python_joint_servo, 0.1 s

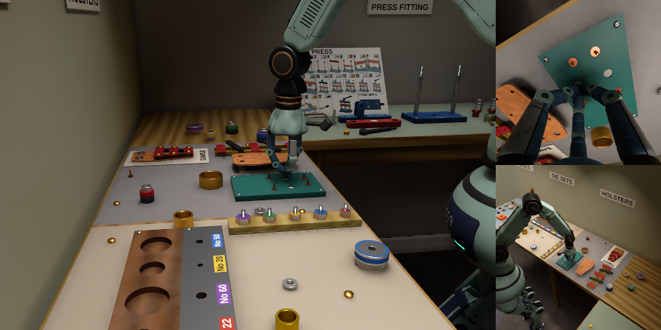R joints 20 30 113 6 30 -75, 410 -154 40, 1 0 -100, 64 77 0, 0, tips 0 -7 146, 8 4 147, -7 4 147. Torso joints 272. Base. Camera 379 782 379, 12 -93 -33, -99 -13 0
arm.servo_j([0.343, 0.517, 1.971, 0.100, 0.516, -1.309])
arm.gripper.move(0.000)
arm.move_thumb(0.000, -0.007, 0.146)
arm.move_index(0.008, 0.004, 0.147)
arm.move_middle(-0.007, 0.004, 0.147)
torso.move(0.272)
base.move(0.000, 0.000, 0.000)

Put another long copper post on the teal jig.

arm.servo_j([0.340, 0.525, 1.971, 0.093, 0.506, -1.300])
arm.move_thumb(0.000, -0.005, 0.145)
arm.move_index(0.001, 0.001, 0.143)
arm.move_middle(-0.001, 0.002, 0.144)
